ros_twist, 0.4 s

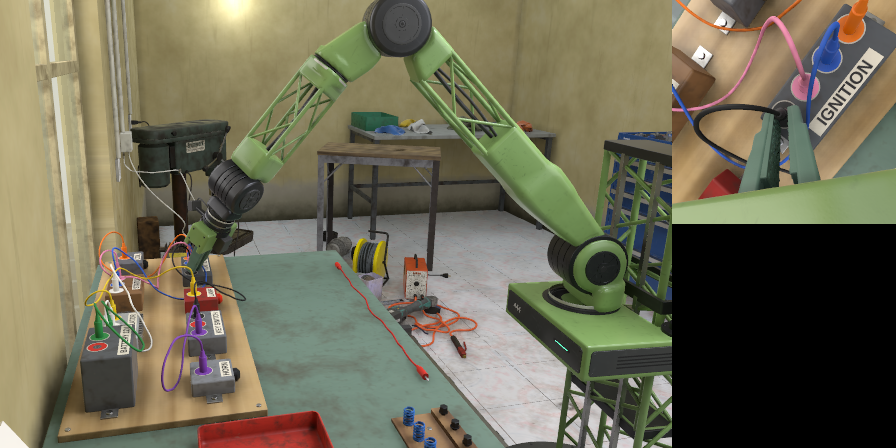R 961 -119 893, 43 -28 -86, -57 -82 -1, 10. Base. Camera 881 1217 1374, -18 -95 -27, -98 18 2

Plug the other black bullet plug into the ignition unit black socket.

twist: {linear: {x: 0.000, y: 0.000, z: 0.000}, angular: {x: 0.00, y: 0.02, z: 0.00}}
gripper: {position: 0.021}
cmd_vel: {linear: {x: 0.000, y: 0.000}, angular: {z: 0.000}}
